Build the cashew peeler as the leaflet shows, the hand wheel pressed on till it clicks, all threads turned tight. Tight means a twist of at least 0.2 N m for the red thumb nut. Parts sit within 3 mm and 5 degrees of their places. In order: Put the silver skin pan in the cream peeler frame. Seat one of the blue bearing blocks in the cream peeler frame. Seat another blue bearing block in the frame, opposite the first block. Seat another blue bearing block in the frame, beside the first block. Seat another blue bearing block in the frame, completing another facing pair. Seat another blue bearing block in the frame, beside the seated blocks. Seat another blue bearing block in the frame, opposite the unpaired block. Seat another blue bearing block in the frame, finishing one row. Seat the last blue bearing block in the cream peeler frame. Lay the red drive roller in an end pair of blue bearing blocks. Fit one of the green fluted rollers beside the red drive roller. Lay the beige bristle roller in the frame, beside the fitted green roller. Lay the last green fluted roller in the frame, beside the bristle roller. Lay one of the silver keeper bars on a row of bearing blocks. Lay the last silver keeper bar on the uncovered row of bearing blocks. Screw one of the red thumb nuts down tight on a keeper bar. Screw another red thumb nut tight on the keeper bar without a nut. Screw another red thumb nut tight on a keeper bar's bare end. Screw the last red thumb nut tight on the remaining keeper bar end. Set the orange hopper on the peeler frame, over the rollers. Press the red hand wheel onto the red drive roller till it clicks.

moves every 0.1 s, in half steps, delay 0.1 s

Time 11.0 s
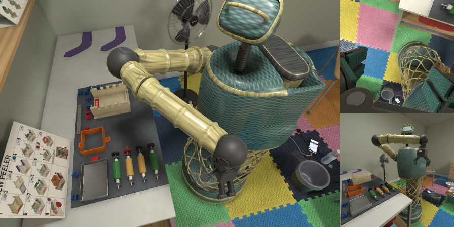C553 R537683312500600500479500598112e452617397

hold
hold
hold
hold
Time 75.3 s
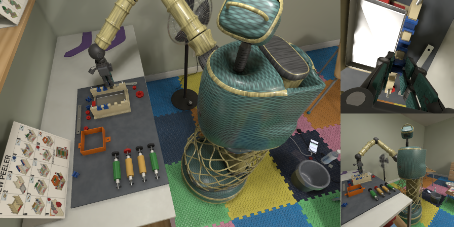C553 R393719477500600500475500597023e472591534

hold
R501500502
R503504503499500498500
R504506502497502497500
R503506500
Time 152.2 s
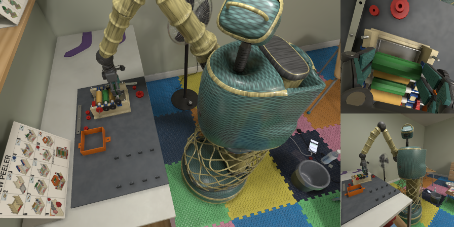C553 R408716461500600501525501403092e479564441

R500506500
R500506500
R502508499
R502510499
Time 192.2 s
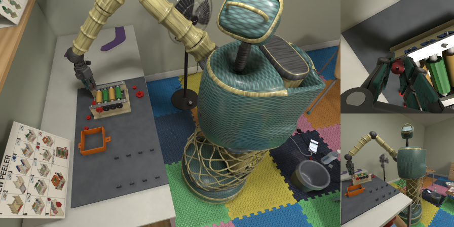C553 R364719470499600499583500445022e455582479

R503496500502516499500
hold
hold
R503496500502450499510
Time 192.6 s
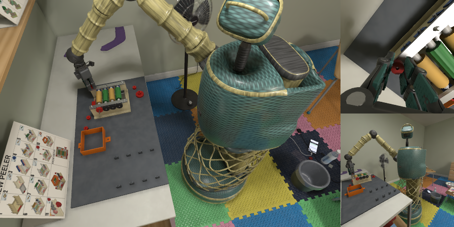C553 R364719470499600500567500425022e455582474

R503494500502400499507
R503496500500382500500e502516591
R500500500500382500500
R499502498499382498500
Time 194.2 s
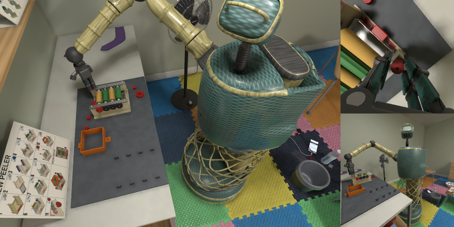C553 R364718470500600500426500567030e455608529

R502500499500394500500e498538530
R500498497498394501500
R500500500498394501500
R500500500500406500500e500528518
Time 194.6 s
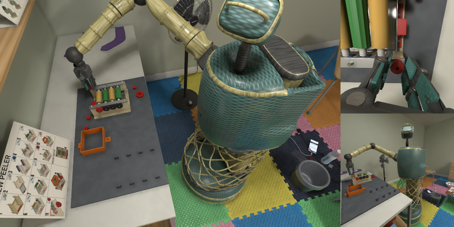C553 R364719470500600500400500493029e455616536

R502500499500448500500
R500500497500484500500
hold
R502498499
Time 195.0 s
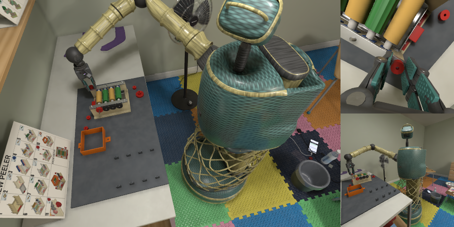C553 R364719470500600500413500450030e454620538

hold
R500498500500502500470
R500498500500534500500
R502498499500576500500e500480487
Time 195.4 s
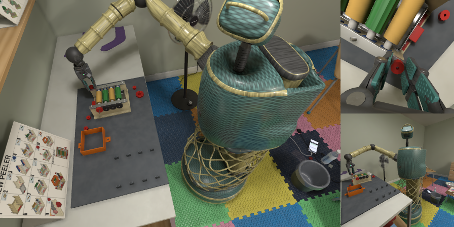C553 R364719470500600500413500451024e455620538

R502498499500600500500
R502498499502608499500e500468474
R502498499502608499500
R500498497502606499500e500464469
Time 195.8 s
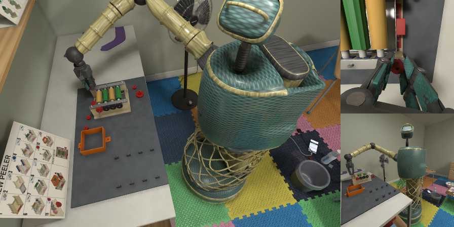C553 R364719470500600500404500527022e455612533

R502498499502606499500
R502498499502610499500e501462463
R502498499502612499500
R502498499502612499500e500460453
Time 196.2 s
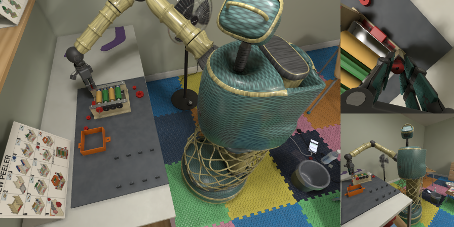C553 R364719470500600500446500584022e455606528

R502498499502612499500
R502498499502614499500e499458442
R502498499502616499500
R502498499500616497500e497458430
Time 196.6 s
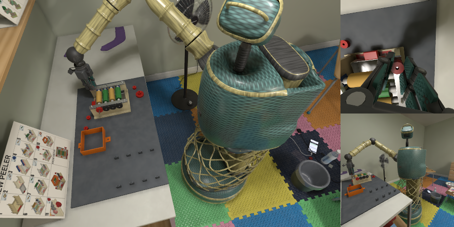C553 R364719470499600500539501592022e456594513

R502498499500618497500e497462427
R502498499503618497500e498464422
R502498499503616497500
R502498499503616497500e497470412
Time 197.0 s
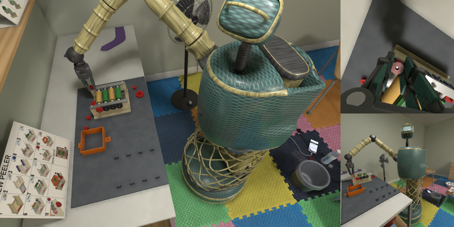C553 R364719470499600499596501527022e455586497

R502498499503618497500
R502498499502618496500e496480407
R502496499500612497500
R502496499502572499500
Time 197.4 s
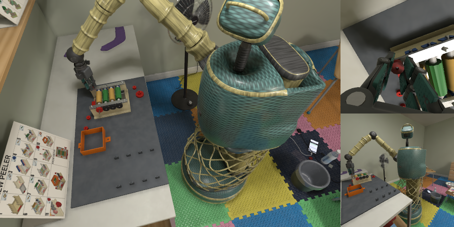C553 R364719470499600500587501450022e455582482

R502496499502526499500
hold
hold
R502496499502448499510e500506544
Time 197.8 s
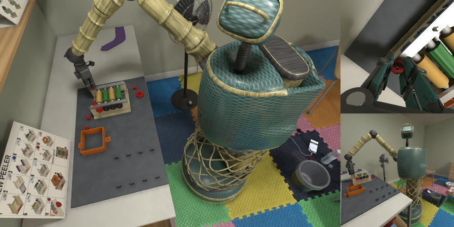C553 R364719470499600500566500425022e455581474

R502496499502398499508
R500498500499382498500
R500502500499382498500e501526592
R499500498500382500500
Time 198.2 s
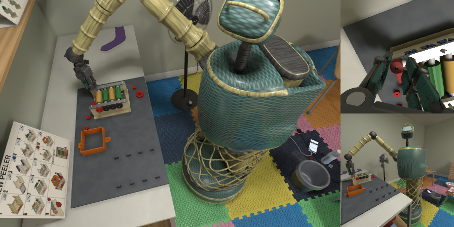C553 R365718470500600500597500476030e455583487

R500498500498382501500e501532587
R502498499498384501500
R502502499498384501500e499540578
R502502499500384500500
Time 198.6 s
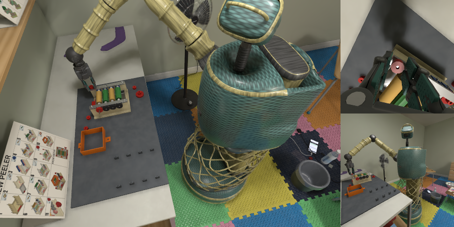C553 R364718470500600500579500561030e455590506

R500500500500384500500e499546568
R500498500499384498500
R500500500499388498500
R502502499498390501500e499544550
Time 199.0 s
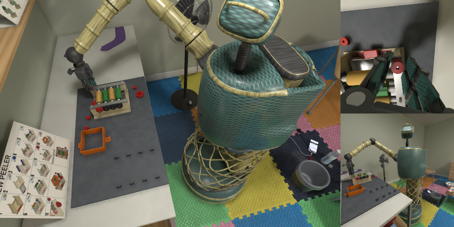C553 R364718470500600500491500600030e455602523

R500500497498388501500
R500498500500390500500e499542540
R500498500500392500500
R502500499498394501500
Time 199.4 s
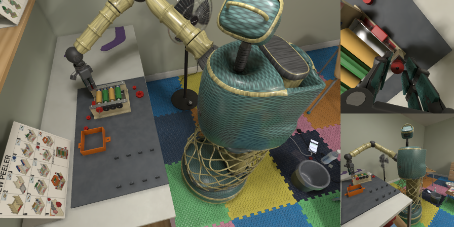C553 R364718470500600501420500560030e455611532

R502500499498394501500e500536531
R502498499500394500500
R500502500500396500500
R499500498498408501500e498530520
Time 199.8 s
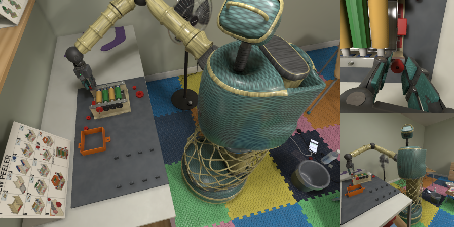C553 R364718470500600501401500483030e455617537

R502498499500446500500
R502498499500482500500
R500498497
hold
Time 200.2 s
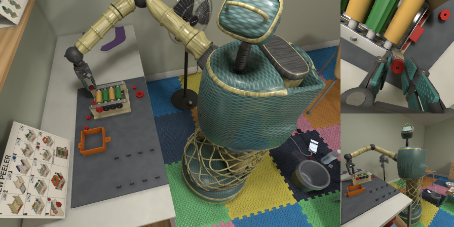C553 R364718470500600500413500450030e454620539

R500500500500512500470
R502500499500548500500
R502498499500584500500e501478486
R500498497502602499500
